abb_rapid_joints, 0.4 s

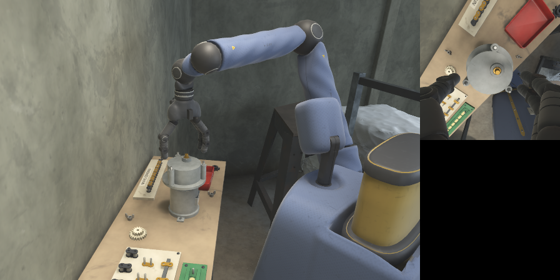R joints 153 8 -101 105 -70 59 -65, 481 156 239, 0 -1 -100, -22 -97 1, 119, tips 0 -72 177, 15 70 179, -15 69 178. Torso joints 301. Base. Camera -308 811 695, 66 -65 -38, -69 -72 4
MoveAbsJ [152.5,8.0,-100.6,104.9,-69.6,59.1,-65.2], vmax, fine, tool0;
g_MoveTo 118.9;
Set_thumb [0.0,-71.7,177.3];
Set_index [15.2,70.3,178.7];
Set_middle [-15.2,69.0,178.3];
Set_torso [300.9];
Set_base [0.0,0.0,0.0];

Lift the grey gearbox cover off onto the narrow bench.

MoveAbsJ [151.7,8.4,-100.2,105.8,-69.1,58.0,-64.2], vmax, fine, tool0;
g_MoveTo 121.5;
Set_thumb [0.0,-73.2,175.9];
Set_index [15.2,71.4,177.6];
Set_middle [-15.2,71.3,178.0];
Set_base [0.0,0.1,0.0];
